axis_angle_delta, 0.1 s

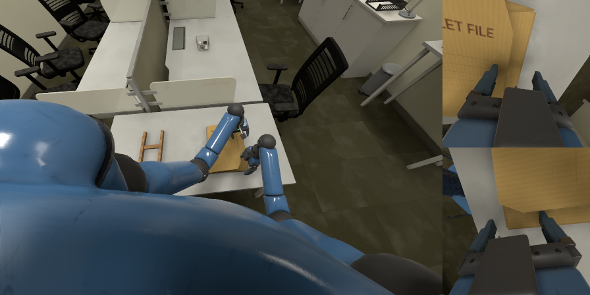R 416 -1 43, -17 24 -96, 89 45 -5, 94. L 573 78 73, 11 -17 -98, 41 -89 20, 76. Base. Camera 90 22 808, 44 16 -88, 34 -94 0

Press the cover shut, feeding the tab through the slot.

right position: -0.1 -0.1 -0.1; rotation: -0.49 0.85 -0.19 0.9
left position: 0.0 0.0 0.2
base: 0.0 0.0 0.0
